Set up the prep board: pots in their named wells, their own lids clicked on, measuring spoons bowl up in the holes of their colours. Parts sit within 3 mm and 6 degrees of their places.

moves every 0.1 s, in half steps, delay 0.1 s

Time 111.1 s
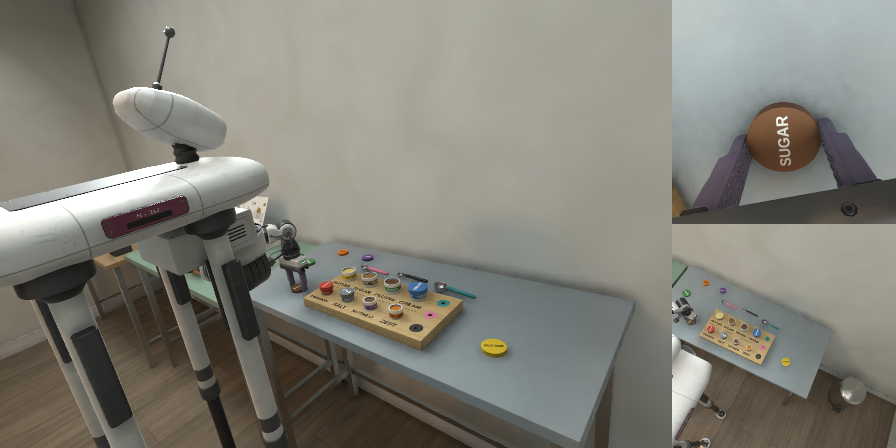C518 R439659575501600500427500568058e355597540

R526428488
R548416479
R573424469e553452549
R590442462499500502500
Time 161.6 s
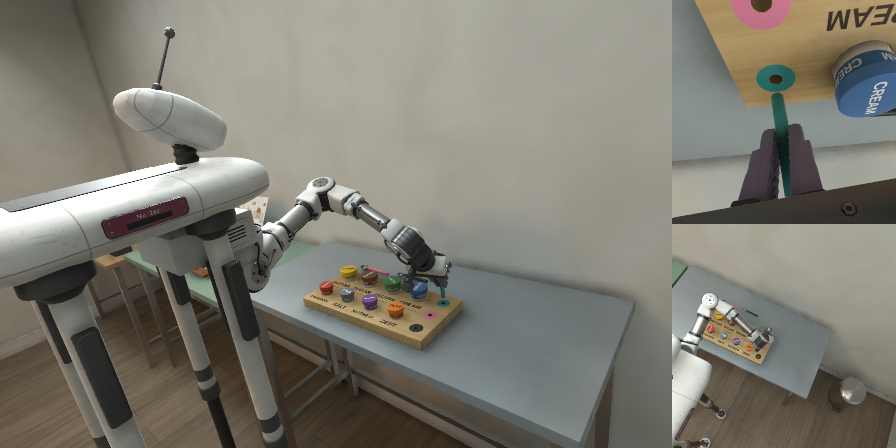C518 R556637504543578545424506564010e479567549

R495510496511508500500
R497512497
hold
R500504500500500500500
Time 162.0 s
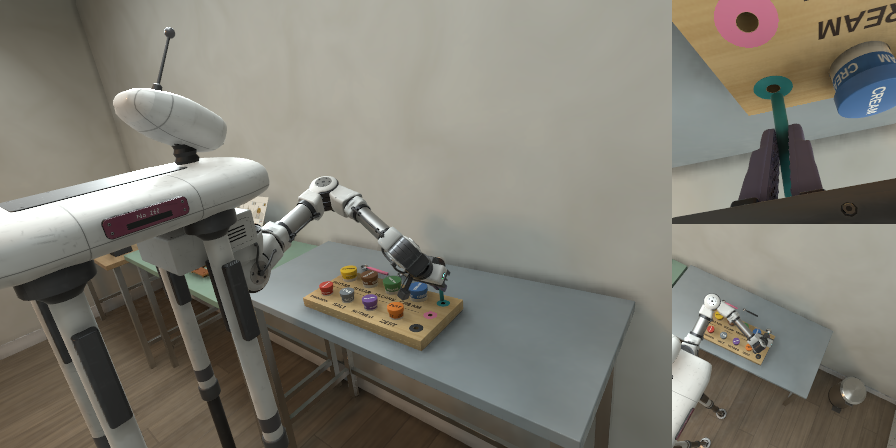C518 R555639503547574548428500570010e481567547

hold
R500500500
hold
R500502500
R502506501
R503512499
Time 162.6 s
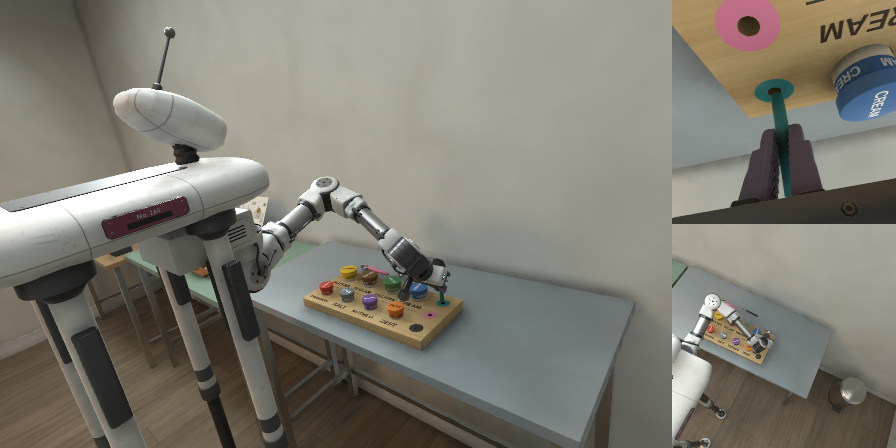C518 R555640503547574548428500570010e481567547

R503512499
R502512501
R501512503
R500512500
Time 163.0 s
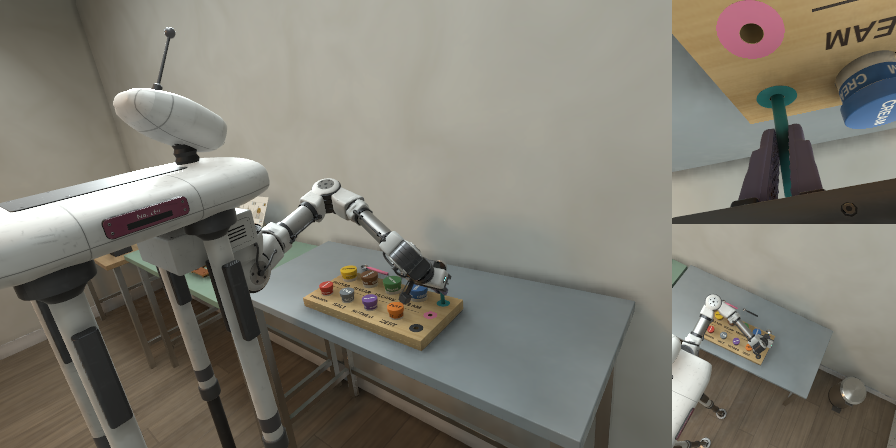C518 R555642503547574548428500570010e482569546

R500512500
R500512500
R502512501
R502510501
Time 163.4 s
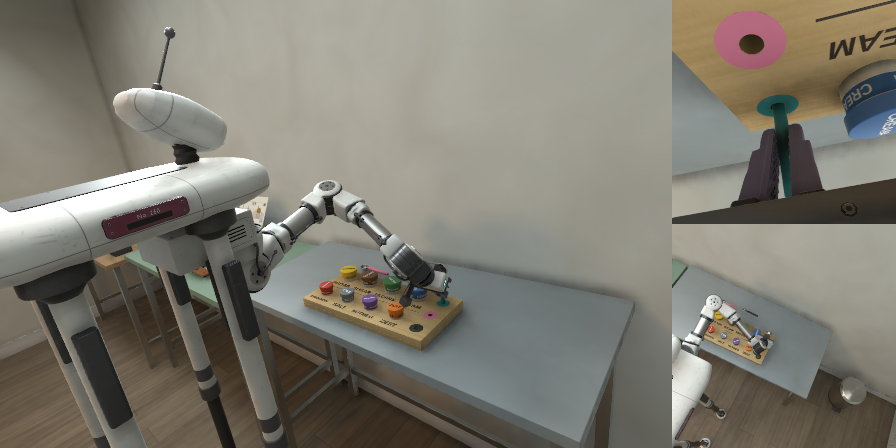C518 R555645503547574548428500570010e482570547

hold
hold
R499500502500500500528
hold
hold
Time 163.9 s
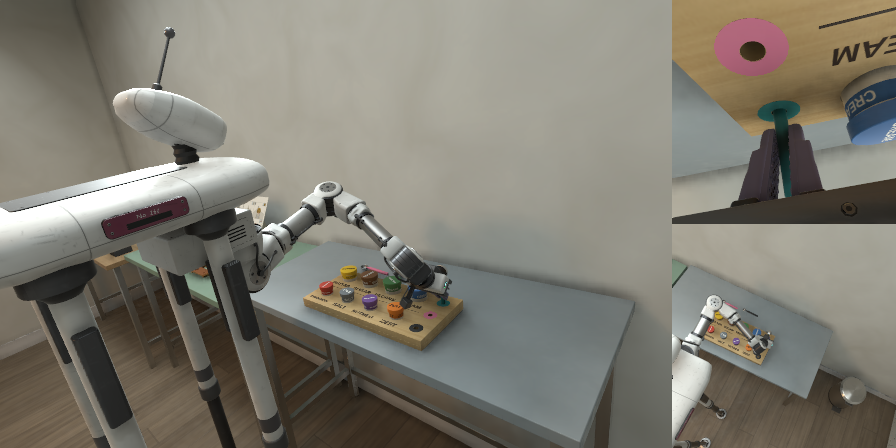C518 R555646503547574548428500570010e483571547

hold
hold
hold
hold
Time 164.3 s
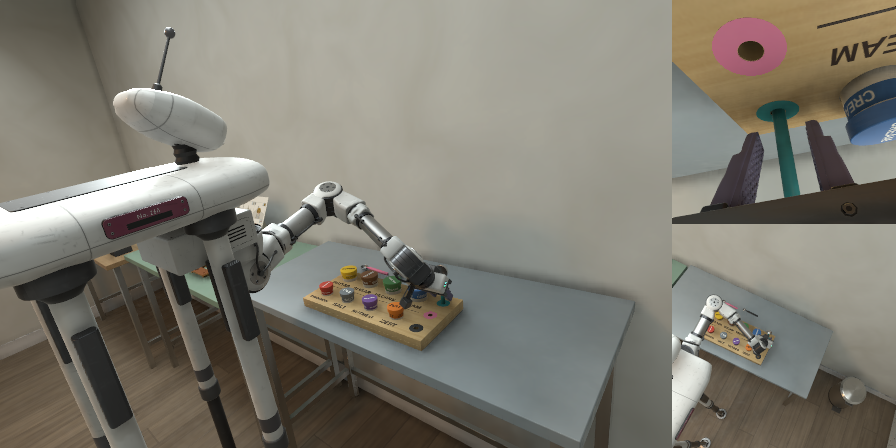C518 R555646503547574548428500570038e482571547

hold
hold
R490484488e500484494
R477464477e500474489
R459440466498498499500e489460496
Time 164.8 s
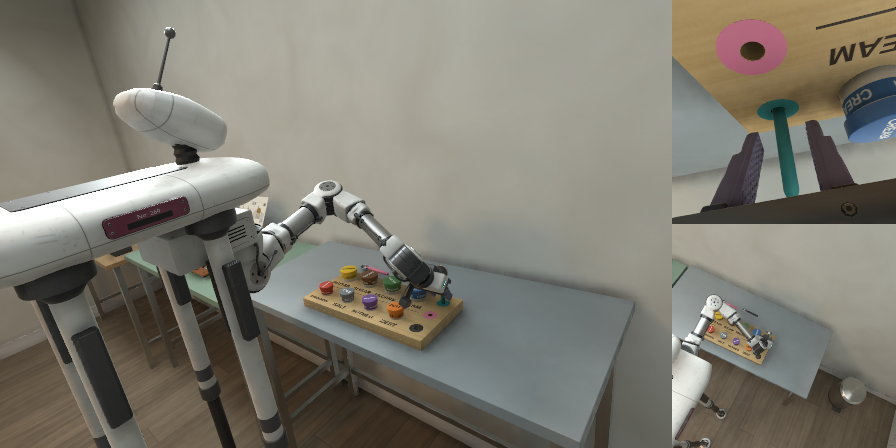C518 R554644502547574548428500570038e482570546

R446426468494494500500e480460501
R438426484485488501500e461468520
R437438505476480502500e443482539
R445460529470476502500e428498553
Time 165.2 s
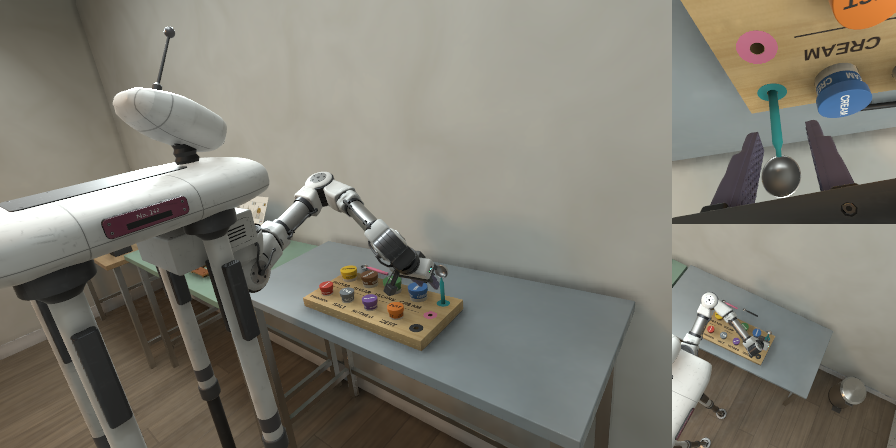C518 R543630497544577545425505565038e478563547

R457478544468476501500e422514557
R470496555466476500500e417528559
R476504560468474499500
R480510563468474499500
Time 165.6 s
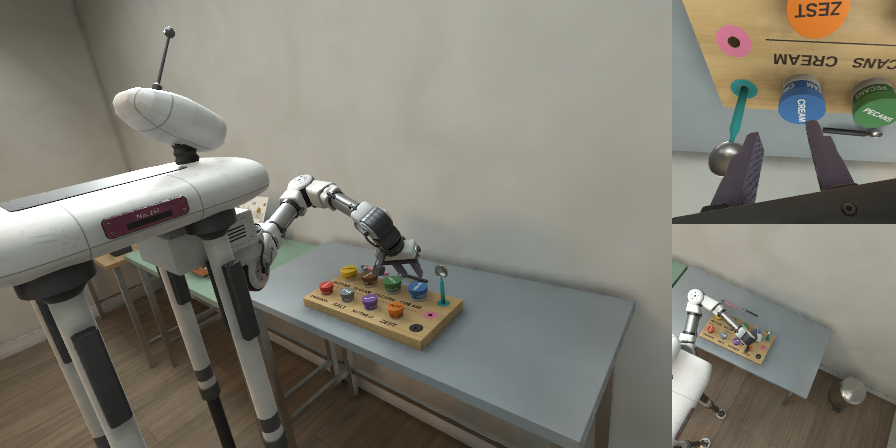C518 R535626506538586533415518549038e463564558

R481512565468476501500
R482512568468476501500
R483512566468476499500e416544532
R483512564468474499500
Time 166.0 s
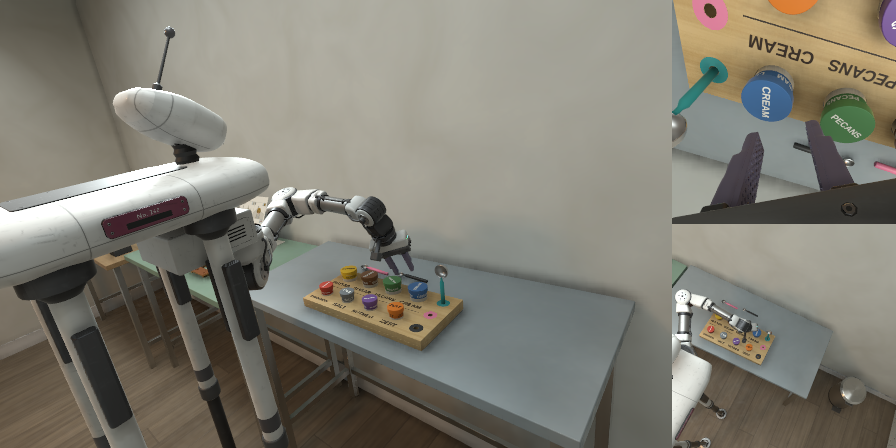C518 R531628519533592520408527529038e446574567

R483512566468474501500
R484512567468476501500
R484512567468476499500
R485510565468476499500
